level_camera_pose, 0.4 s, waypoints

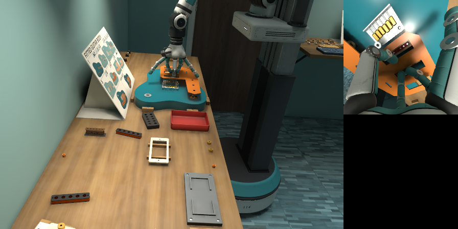R 47 521 1334, -1 100 -7, -1 7 100, 27, tips 0 -24 135, 111 -36 130, 11 17 131, -10 17 131, -112 -36 130. Base. Camera 600, 4 49 87, 100 -7 0
R512630583499600493499507600027t500500500i500500500m500500500r500500500l500500500 B500500500

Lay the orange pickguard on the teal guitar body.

R511633584493599488498512599012t500516488m496487491r503488491 B500499500
